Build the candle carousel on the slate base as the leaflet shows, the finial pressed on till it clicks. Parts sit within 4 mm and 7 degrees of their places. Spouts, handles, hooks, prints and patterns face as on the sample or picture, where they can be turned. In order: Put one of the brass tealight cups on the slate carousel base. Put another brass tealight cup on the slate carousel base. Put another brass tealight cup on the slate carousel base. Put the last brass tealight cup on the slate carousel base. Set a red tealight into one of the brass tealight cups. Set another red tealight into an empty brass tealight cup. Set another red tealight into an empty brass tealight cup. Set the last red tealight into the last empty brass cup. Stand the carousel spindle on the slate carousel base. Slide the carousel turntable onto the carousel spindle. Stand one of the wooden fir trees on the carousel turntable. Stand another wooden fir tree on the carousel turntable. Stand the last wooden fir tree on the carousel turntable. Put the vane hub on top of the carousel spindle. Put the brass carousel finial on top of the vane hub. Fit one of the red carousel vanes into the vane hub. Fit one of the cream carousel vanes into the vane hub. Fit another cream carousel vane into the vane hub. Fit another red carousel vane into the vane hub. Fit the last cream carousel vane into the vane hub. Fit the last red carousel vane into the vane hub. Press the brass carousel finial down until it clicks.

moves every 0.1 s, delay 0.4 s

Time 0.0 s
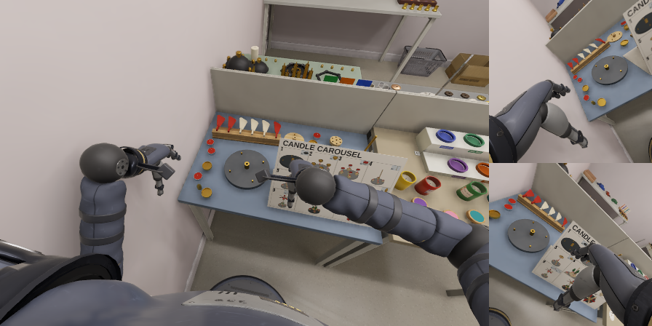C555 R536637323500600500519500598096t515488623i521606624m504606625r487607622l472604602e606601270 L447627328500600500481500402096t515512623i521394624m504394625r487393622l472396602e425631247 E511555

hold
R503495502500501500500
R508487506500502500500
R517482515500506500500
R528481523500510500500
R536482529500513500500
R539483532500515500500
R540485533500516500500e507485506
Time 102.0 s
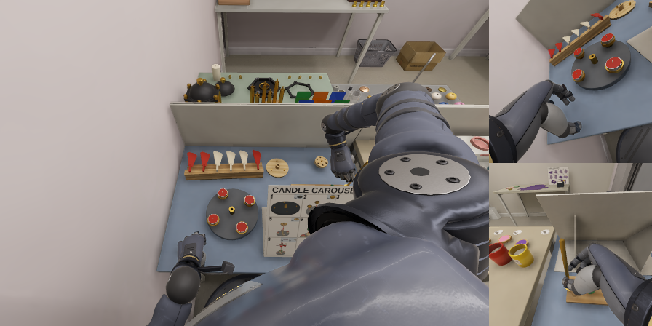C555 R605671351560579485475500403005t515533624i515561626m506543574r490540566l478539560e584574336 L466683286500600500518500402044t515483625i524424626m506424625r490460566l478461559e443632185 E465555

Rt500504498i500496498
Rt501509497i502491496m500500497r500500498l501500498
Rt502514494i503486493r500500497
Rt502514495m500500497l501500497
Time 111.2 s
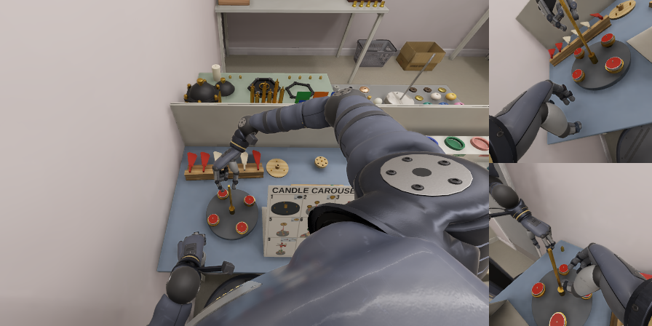C555 R486660337513578439403496475012t515527624i515566626m507543573r490540566l479539560e559582344 L466683286500600500518500402044t515483625i524424626m506424625r490460566l478461559e444632185 E465555

Rt500499500i500502500
Rt500491502i500512502m499501511
Rt500477502i502524502m498510531
Rt500468499i506531499m498541546
Rt500471497i508526497m499553537
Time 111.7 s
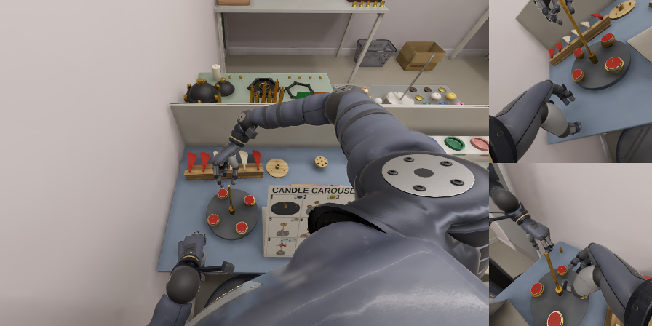C555 R486659338513578439403496474013t515527624i515566626m507544575r490540566l479539560e559581344 L466683286500600500518500402044t515483625i524424626m506424625r490460566l478461559e443632185 E465555

Rm502543517
Rm502526501
hold
hold
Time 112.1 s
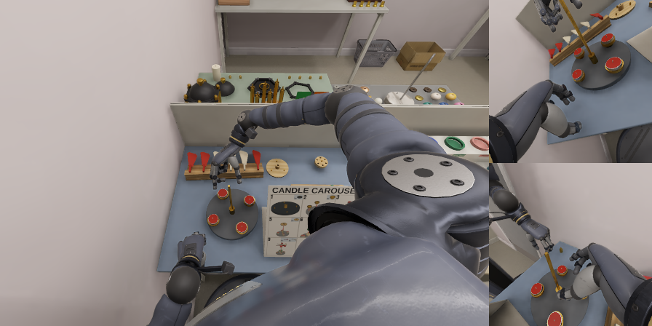C555 R486659338513578439403496474068t515500626i519596627m504569619r490540566l479539560e559581344 L466683286500600500518500402044t515483625i524424626m506424625r490460566l478461559e444632185 E465555

Rm500502500
hold
hold
R504497504500501500500t500511501i501493500m500493500
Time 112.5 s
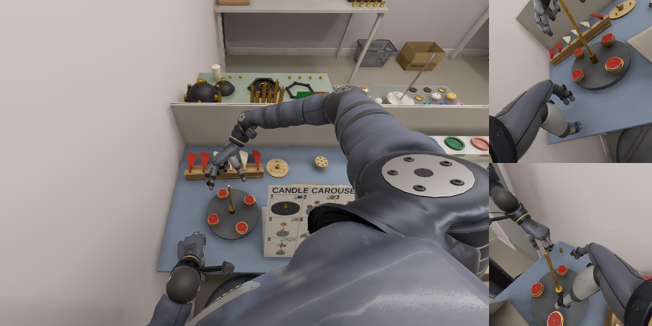C555 R486659338513578439403496474096t515488623i523604625m506606625r490540566l479539560e559581344 L466683286500600500518500402044t515483625i524424626m506424625r490460566l478461559e444632185 E465555

R510494508501502500500t500517501i501488500m500488500
R518498514502507500500t500515501i500488500m500488500
R524505519503511500500t500512500i500488500m500488500e523494496
R530511523504515500500t500514500i500487500m500488500e528495493
R532514525505517500500t500513500i500488500m500488500e529498491
R532517525505517500500t500512500i500488500m500488500e528503487
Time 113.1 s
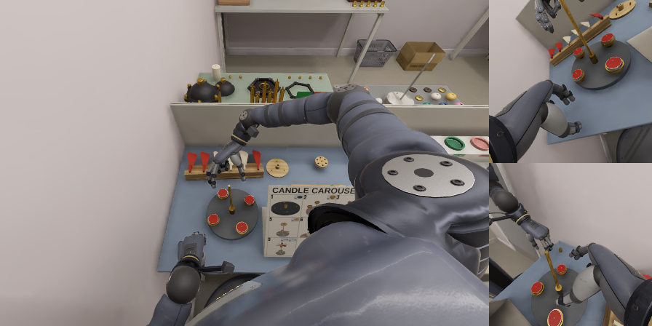C555 R488658339512578439403496476084t515498624i524596625m506599625r490540566l479539560e562580344 L466683286500600500518500402044t515483625i524424626m506424625r490460566l478461559e444632185 E465555

R531518524505517499500t500508500i500490500m500488500e525505486
R532519524505517499500t500502500i500495500m500493500e523508485
R531519524505518499500t500502500i500497500m500495500e521509485
R531519524505518498500m500499500e518509486
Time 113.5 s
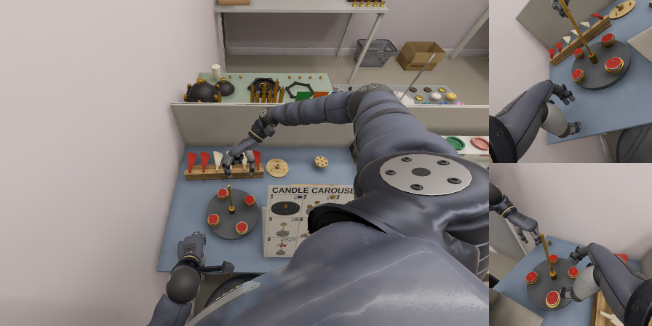C555 R499661349500582442400497496052t515515624i524580625m506583625r490540566l479539560e573578341 L466683286500600500518500402044t515483625i524424626m506424625r490460566l478461559e443632185 E465555

R530519524505517497500t501507498i500496499m500497499r500501498l500501498e515510485
R531519524504517497500t500502500i500499500m500498500r500501500l500501500e513512485
R530520523504517498500t501506499i499497500m500496499r500500499l501500499e510513486
R529520523504517497500t500498501i500501501m500500501r500500501l501500501e508514486
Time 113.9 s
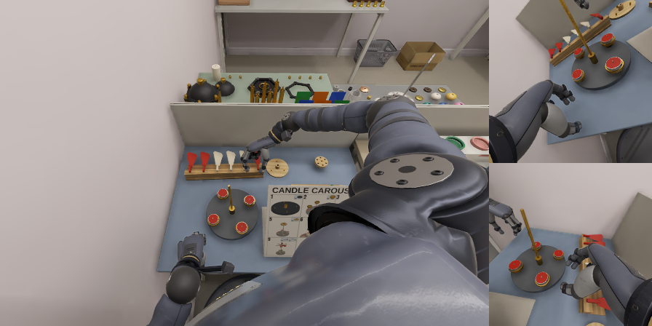C555 R512669360487586450402497521035t515522625i524571625m506572625r490540566l479539560e583582335 L466683286500600500518500402044t515483625i524424626m506424625r490460566l478461559e444632186 E465555

R528521523504517497500i500501500e504515486
R528521522504517497500r500500501e502516487
R525521519503516497500t500498500e499515490
R519519514502512497500
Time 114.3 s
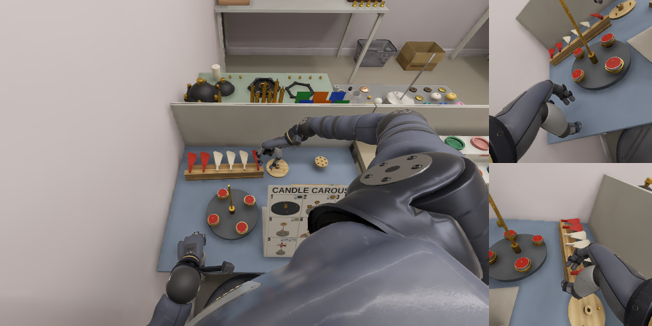C555 R525678370478589460411499545027t515527624i524568625m506569625r490541565l479539559e588587329 L466683286500600500518500402044t515483625i524424626m506424625r490460566l478461559e443632186 E465555

R512516510502507498500
R506509505
hold
hold
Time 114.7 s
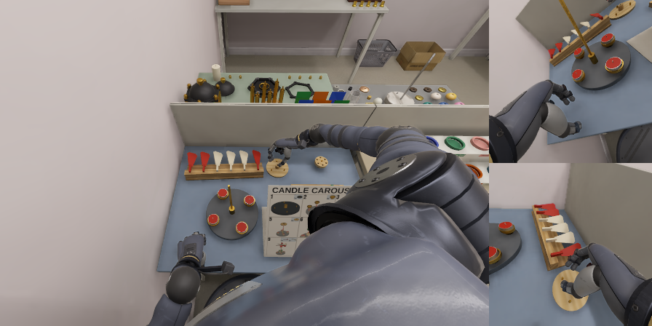C555 R536687380474592470425500566030t515524624i524569625m506570626r490540566l479539560e589593323 L466683286500600500518500402044t515483625i524424626m506424625r490460566l478461559e443632185 E465555

hold
hold
R500500500500501500500
hold
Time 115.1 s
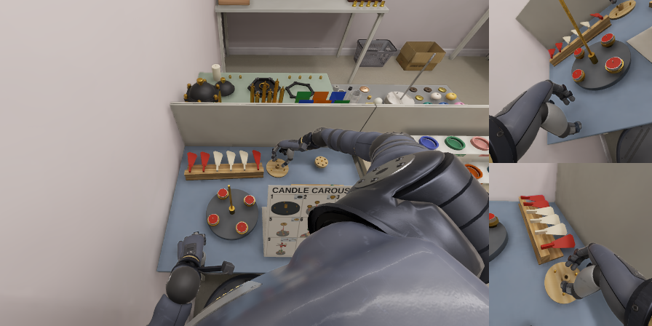C555 R540691383473593473429500570031t515524624i524569625m506570626r490540566l479539560e586596323 L466683286500600500518500402044t515483625i524424626m506424625r490460566l478461559e443632186 E465555

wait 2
R499507500
R498515501e485515496
R498518500
R499516499
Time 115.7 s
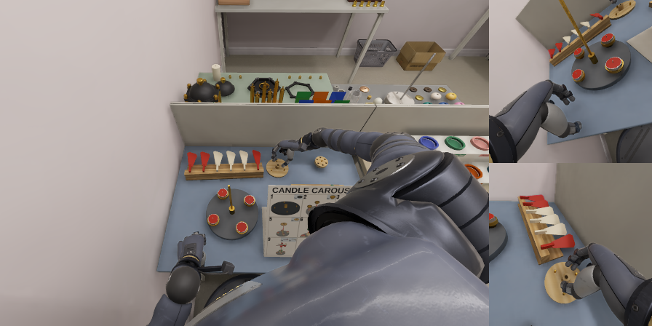C555 R540691383473593474430500571031t515524624i524569625m506570626r490540566l479539560e587596323 L466683286500600500518500402044t515483625i524424626m506424625r490460566l478461559e443632185 E465555

R499509500
hold
hold
Rt500504500i500497500m500495500
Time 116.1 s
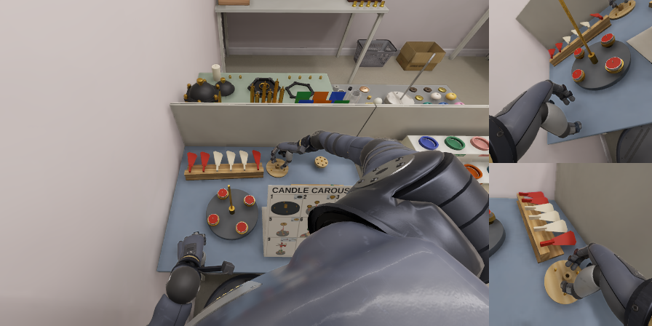C555 R539697383473593473429500571031t515524624i524569625m506570626r490540566l479539560e580603322 L466683286500600500518500402044t515483625i524424626m506424625r490460566l478461559e444632185 E465555

Rt500505500i500496500m500494500
Rt500505500i500496500m500494499
Rt500504500i500496500m500494500
Rt500499500i500496500m500495500
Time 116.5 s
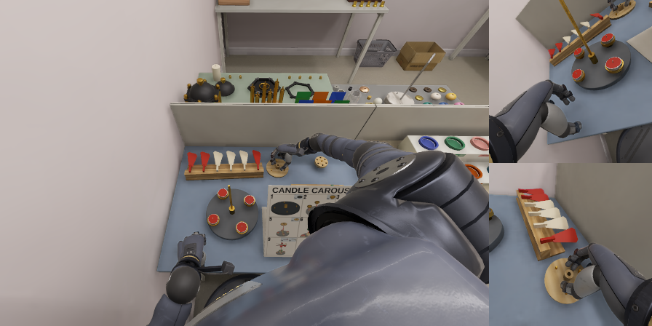C555 R539698383473593474429500571031t515524624i524569625m506570626r490540566l479539560e579603322 L466683286500600500518500402044t515483625i524424626m506424625r490460566l478461559e444632186 E465555

R500500500i500496500m500495500
Ri500495500m500497500
Ri500495500m500501500
Ri500495500m500501500
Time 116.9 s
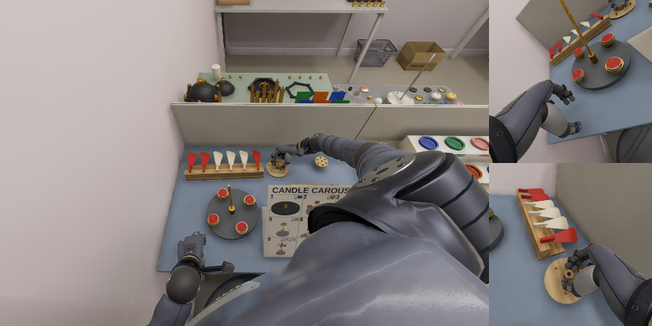C555 R539698383473593474430500571019t515529624i524564625m506562625r490540566l479539560e579603322 L466683286500600500518500402044t515483625i524424626m506424625r490460566l478461559e444632185 E465555

Ri500495500
Ri500495500
Rt500503500i500499500m500499500
Rt500508499i499498499m500497499r500500499l500500499
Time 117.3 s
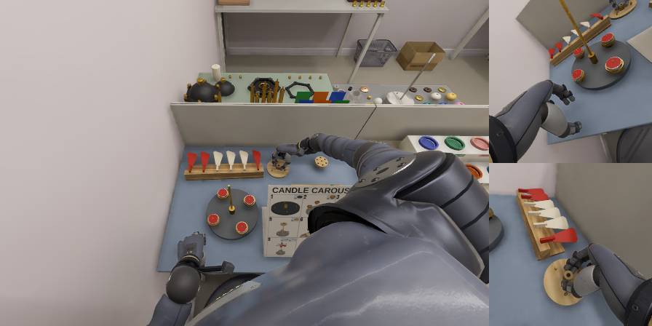C555 R539698383473593474430500571018t515526625i524559625m506559626r490540566l479539560e579603322 L466683286500600500518500402044t515483625i524424626m506424625r490460566l478461559e444632186 E465555

Rt501513497i499496498m500495498r500500497l500500497
R500498500t501513496i499494497m500494497
R500489500500499500500t501513496i499493497m500493497r500500497l501500497
R500478500500496500500t501512497r500500497
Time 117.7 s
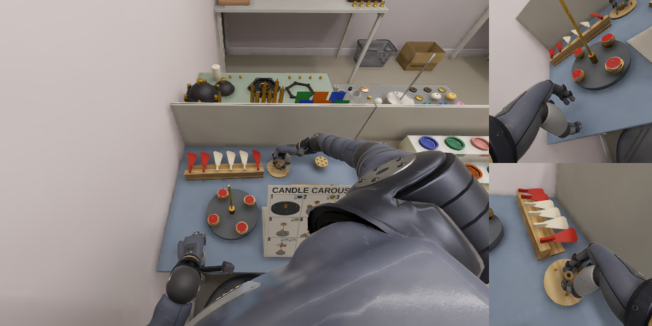C555 R539699383473593474430500571016t515526625i524555626m506559625r490540566l479539560e579603322 L466683286500600500518500402044t515483625i524424626m506424625r490460566l478461559e444632186 E465555

R499468499500491499500r500500497l501500498
R497463498500486499500r500500497l500500498
R495459498500483500500t501513497m499492497r500500497l500500498
R494459497500482500500t501515496i498494498m499491497l500500498
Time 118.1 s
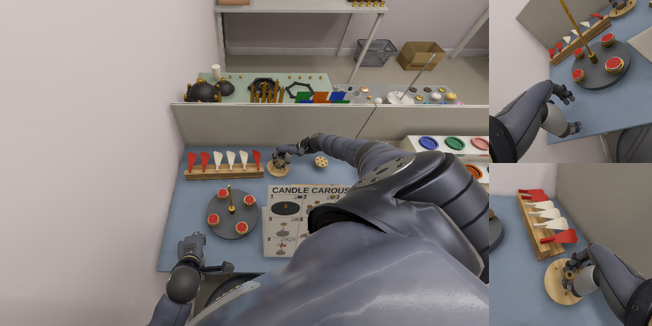C555 R539697383473593473429500571012t515530624i524554625m507559625r490540563l479539557e581602322 L466683286500600500518500402044t515483625i524424626m506424625r490460566l478461559e444632185 E465555

R492459495500482500500t501516495i498493498m499491496r500501498l500501498
R490460493500481500500t501517495m499490496e506477508
R488460492500481500500m499490495r499501498l500501499e503479509
R485461490500481500500i498493497r499501499l500501499
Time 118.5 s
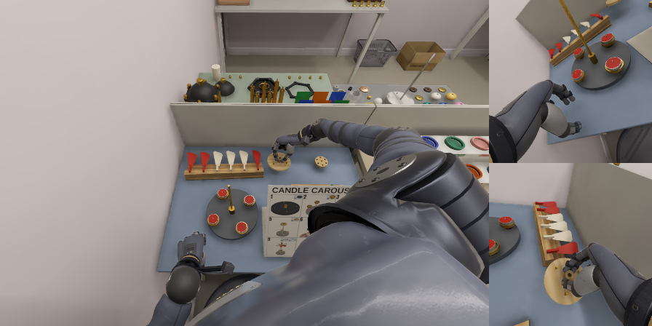C555 R538682382480593470417500556012t515530624i524554625m507558625r490540559l479540554e588592324 L466683286500600500518500402044t515483625i524424626m506424625r490460566l478461559e443632186 E465555

R482464487500482500500
R480466486500482500500
R477469484500481501500r500502499
R475472482500481501500
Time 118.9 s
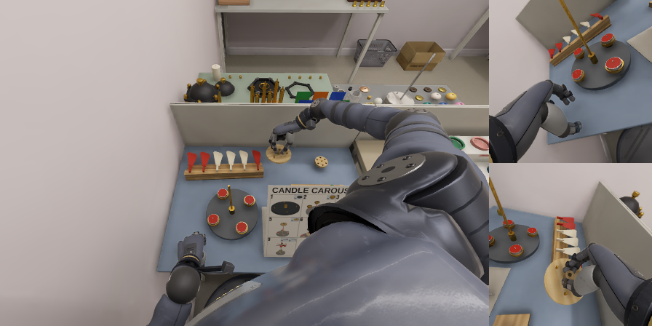C555 R535665379489593466405500532011t516530624i524553625m506558626r490541557l479541552e591583328 L466683286500600500518500402044t515483625i524424626m506424625r490460566l478461559e443632185 E465555

R472475480500482500500
R470478478500482500500
R468482476500481500500
R468485476500481500500e481503511
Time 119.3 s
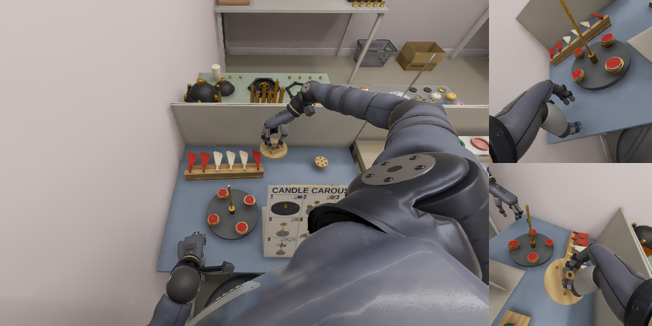C555 R527650373499594465400500505010t516530624i524553625m505558625r490542556l478541551e591579330 L466683286500600500518500402044t515483625i524424626m506424625r490460566l478461559e443632186 E465555

R467489475500482500500e479504511
R467491475500482501500t500514496i499495498m500491496e477506510
R466492474500482501500t499511497i499496499m501492497
R466493474500482500500
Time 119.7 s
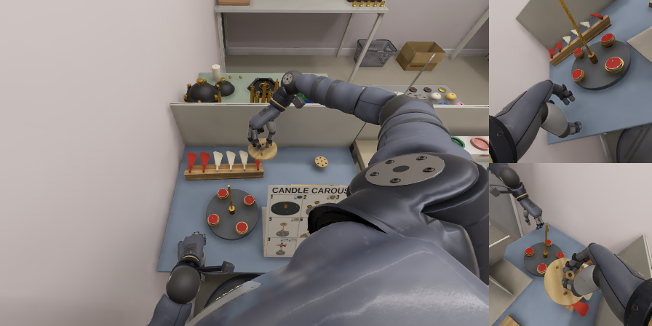C555 R515641364508594466403500477010t516530624i524553625m505558625r490543556l478541551e586579334 L466683286500600500518500402044t515483625i524424626m506424625r490460566l478461559e443632186 E465555

R466493474500481500500m500492496
R467493474500481501500
R467494474500482501500
R467494474501482500500
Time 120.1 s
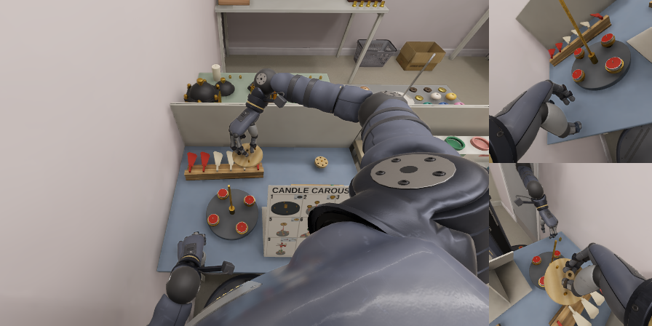C555 R499636352517594471414500449011t515530624i524554625m506558626r490543556l478541551e572582339 L466683286500600500518500402044t515483625i524424626m506424625r490460566l478461559e443632185 E465555

R468496475501482500500
R470498476500484501500e463503503
R476501482500489501500e471501502
R484503488500493500500
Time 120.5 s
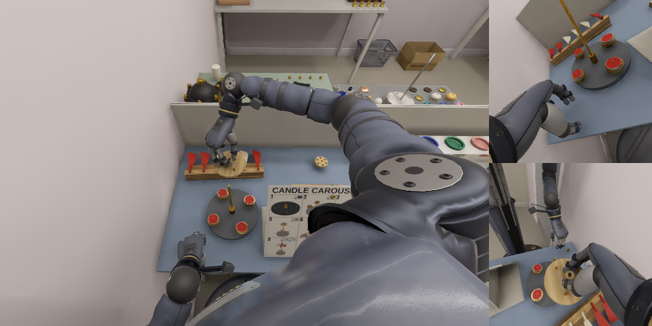C555 R487634343523594476429500429011t515530624i524553625m506558625r490543556l478541551e561585342 L466683286500600500518500402044t515483625i524424626m506424625r490460566l478461559e444632185 E465555

R493503494
hold
hold
hold
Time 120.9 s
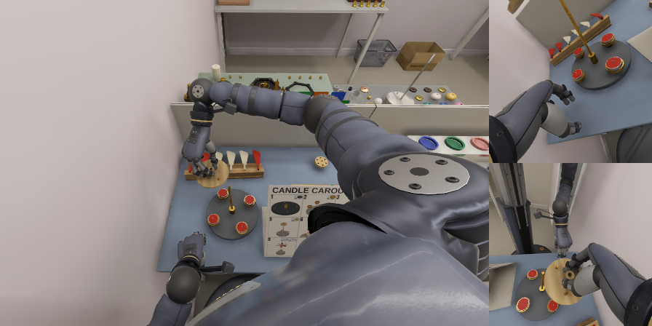C555 R475633334528595483447500415011t515530624i524553625m506558625r490543556l478541551e546587343 L466683286500600500518500402044t515483625i524424626m506424625r490460566l478461559e444632186 E465555

hold
hold
R500500499
hold
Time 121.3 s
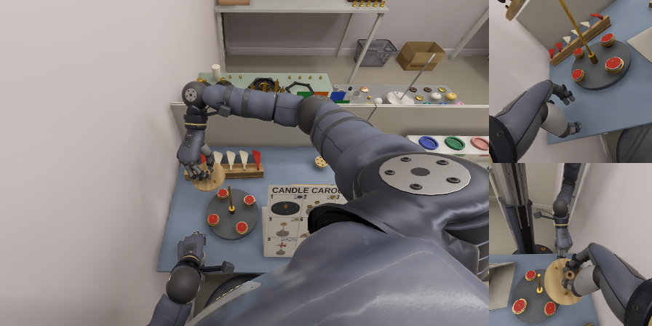C555 R472634332528594484449500414011t515530624i524553625m506558625r490543556l478541551e543587343 L466683286500600500518500402044t515483625i524424626m506424625r490460566l478461559e443632185 E465555

R500500500
hold
R501500499
R509501496500499501500
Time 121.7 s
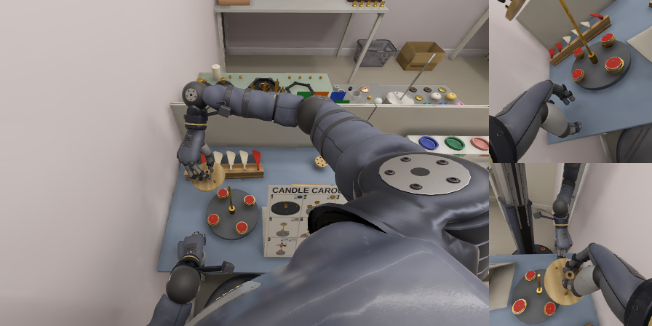C555 R473634332528595483449500414011t515530624i524553625m506558625r490543556l478541551e544587343 L466683286500600500518500402044t515483625i524424626m506424625r490460566l478461559e444632185 E465555

R519502494501499502500
R526503492501500503500
R528503491500500503500
R525503491500500503500
R519503493
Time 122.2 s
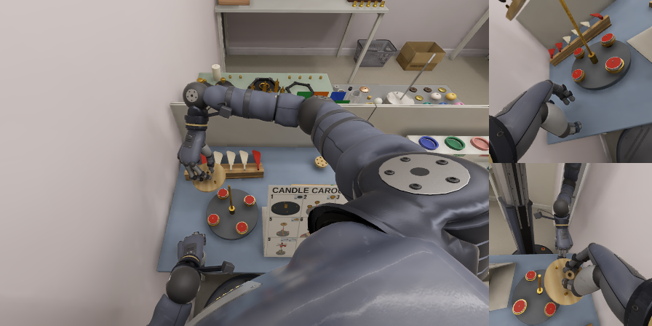C555 R475634331528595484450500413011t515530624i524553625m506558625r490543556l478541551e549587342 L466683286500600500518500402044t515483625i524424626m506424625r490460566l478461559e444632185 E465555

R513503495500500501500
R508503497
R504503499
R501503499
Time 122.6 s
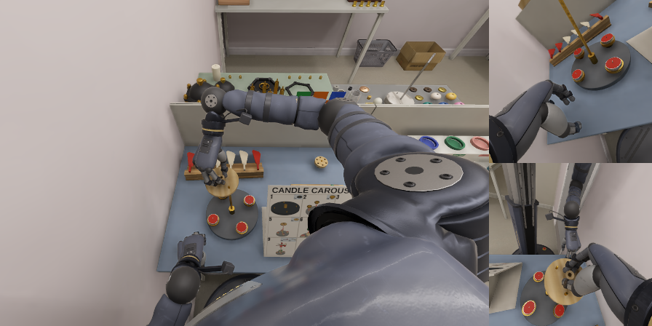C555 R484636328524596485450499413011t515530624i524553625m506558625r490543556l478541551e558588341 L466683286500600500518500402044t515483625i524424626m506424625r490460566l478461559e443632185 E465555

R500503500
R500503500
R500504500
R500505499
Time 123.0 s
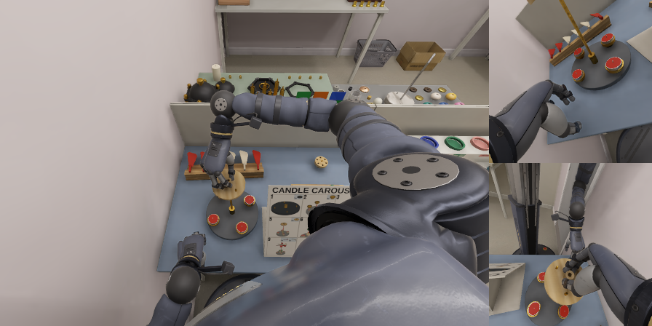C555 R489637326523596485450498413011t515530624i524553625m506558625r490543556l478541551e563588340 L466683286500600500518500402044t515483625i524424626m506424625r490460566l478461559e443632185 E465555

R500506500
R500505500
R500503500
hold
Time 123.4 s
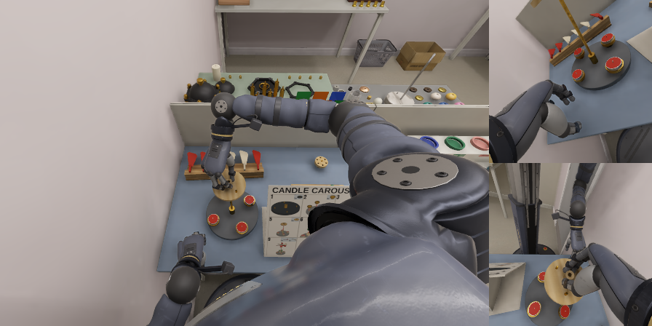C555 R489639326523596485450498413011t515530624i524553625m506558625r490543556l478541551e563588340 L466683286500600500518500402044t515483625i524424626m506424625r490460566l478461559e444632185 E465555

hold
hold
R500511500
R499522500
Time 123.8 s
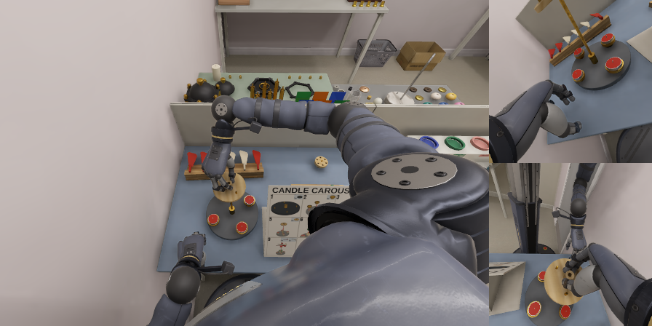C555 R489641326523596485450498413011t515530624i524553625m506558625r490543556l478541551e563589339 L466683286500600500518500402044t515483625i524424626m506424625r490460566l478461559e444632185 E465555

R500530500
R500532500
R500534500t501512497i499497499m500491496
R499534500501500501500t501514496i499496498m500490495e494509495
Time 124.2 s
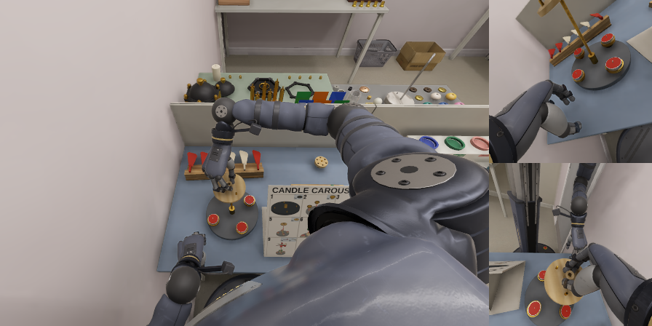C555 R489645326523596485450498413011t515530624i524553625m506558625r490543556l478541551e562591339 L466683286500600500518500402044t515483625i524424626m506424625r490460566l478461559e443632186 E465555

R500534500t501515496i499495498m499489495
R500534500t501517495i498494498
R500534500t501514496i499496498m499490495
R500534500t500512496m500491495
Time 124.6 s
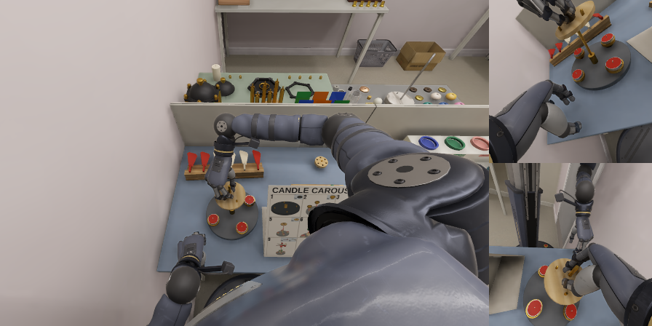C555 R489660326523596485450498413011t515530624i524553625m507558625r490543556l478541551e559596336 L466683286500600500518500402044t515483625i524424626m506424625r490460566l478461559e444632185 E465555

R500530500t500514496m500490495
R500526500t500516495i498495498
R499519500t500517495m500489495
R500513500t500512497i499497499m500492496
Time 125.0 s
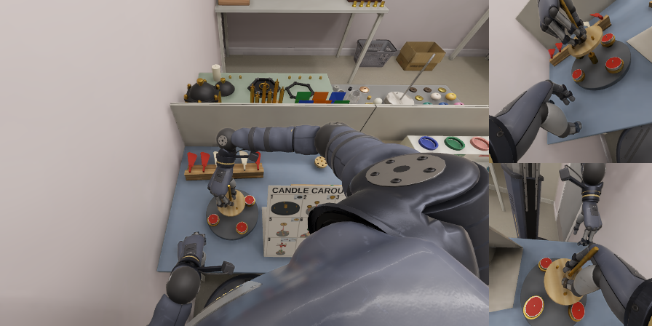C555 R489675327522596485450498413011t516530624i524553625m506558625r490543556l478541551e555601333 L466683286500600500518500402044t515483625i524424626m506424625r490460566l478461559e444632185 E465555

R500506500
hold
Rt499512497
hold
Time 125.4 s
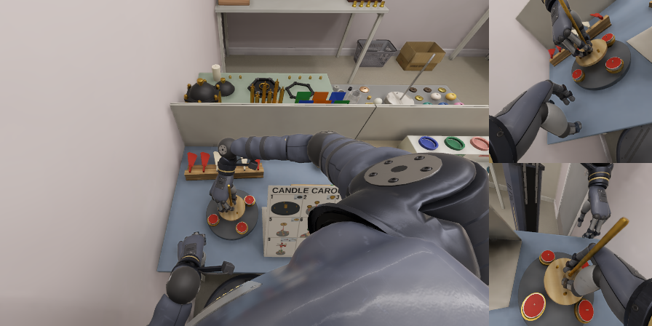C555 R488683327522596485450498413011t516530624i523554625m506558625r490543556l478541551e553604331 L466683286500600500518500402044t515483625i524424626m506424625r490460566l478461559e444632185 E465555

R500500500t499509497i499498499m499493497
Rt500503499i500499500m500498499
Rt500499500i500501500m500501500
Rt500498500i500502500m500502500
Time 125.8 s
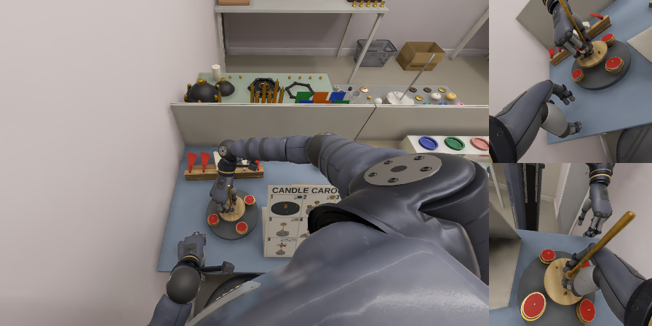C555 R488684327522596485450498413011t515530624i524554625m506558625r490543556l478541551e552605331 L466683286500600500518500402044t515483625i524424626m506424625r490460566l478461559e444632186 E465555

Rt500497500i500504500m500503500
Rt500496500i500505500m500504500
Rt500491500i500515500m500511500r500498504l500500503
Rt500495500i500514500m500510500r500499503l500499503
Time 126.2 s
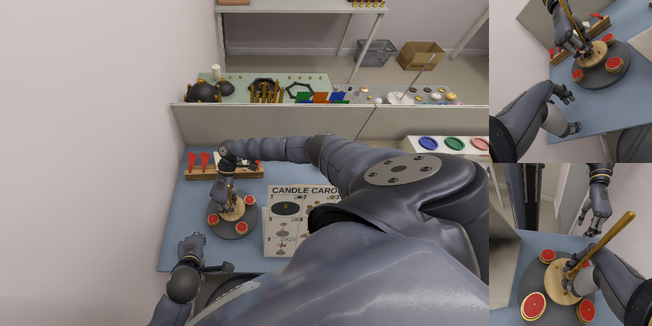C555 R488684327522596485450498413014t516528624i524555625m506560625r490543556l478541551e552605331 L466683286500600500518500402044t515483625i524424626m506424625r490460566l478461559e444632186 E465555

Rr500498506l501498506
Rr500500504
R499499500r500500504l500500503
R498492501r500500502l500500502
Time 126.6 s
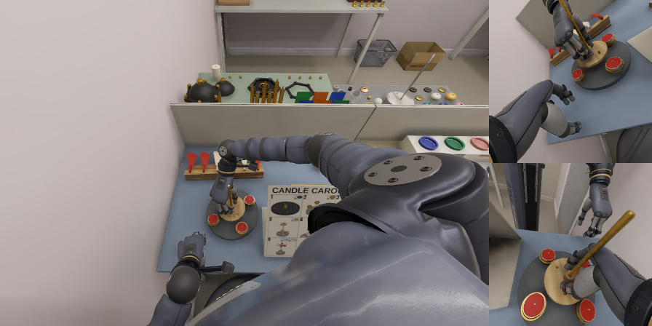C555 R489684327522596485450498413034t515521624i524569625m506570625r490542559l478541553e552605331 L466683286500600500518500402044t515483625i524424626m506424625r490460566l478461559e444632185 E465555

R496483503r500500502
R494472504t500501500
R493464505r500499501l500500501e503485512
R492455505r500499501
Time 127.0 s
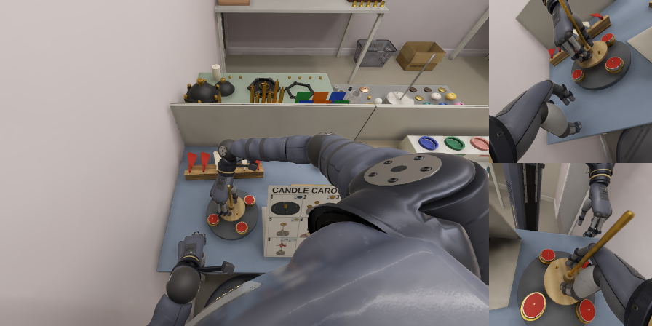C555 R488684327522596485450498413036t515521624i524572625m506572625r490541563l478540558e552605331 L466683286500600500518500402044t515483625i524424626m506424625r490460566l478461559e444632185 E465555

R493450505500500500500
R495453504
R498460504500500500500
R500468510
